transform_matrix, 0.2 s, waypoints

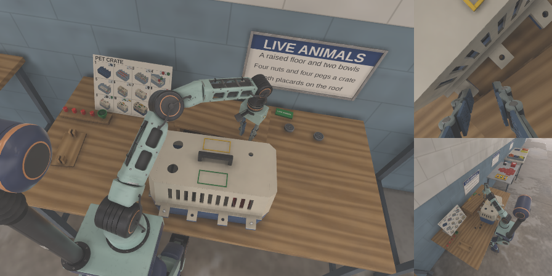R 520 -368 239, 1 0 -100, 47 88 0, 36. Base. Camera -223 -269 1192, 58 6 -81, 17 -98 5
matrix: -0.883 0.468 0.006 0.520 0.468 0.883 0.001 -0.368 -0.005 0.004 -1.000 0.239; gripper: 0.036
base: 0.000 0.000 0.000

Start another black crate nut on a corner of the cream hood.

matrix: -0.941 0.339 -0.003 0.523 0.339 0.941 0.005 -0.316 0.004 0.004 -1.000 0.247
